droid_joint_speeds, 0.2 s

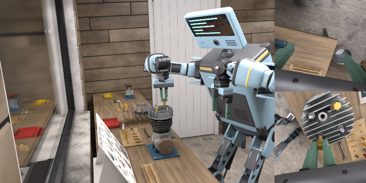R joints 127 40 -84 113 103 -98 -166, 442 -156 299, -1 0 -100, 87 -49 -1, 12. L joints 125 51 -79 126 105 -101 57, 389 205 302, 0 -1 -100, 34 94 -1, 110. Torso joints 402. Base. Camera 1253 959 672, -49 -84 -23, -86 51 -6

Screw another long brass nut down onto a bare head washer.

[-0.06, 0.01, -0.02, 0.03, -0.06, 0.04, 0.00, 1.00, 0.00, 0.00, 0.00, 0.00, 0.00, 0.00, 0.00, 0.00, 0.000, 0.000, 0.000, 0.00]
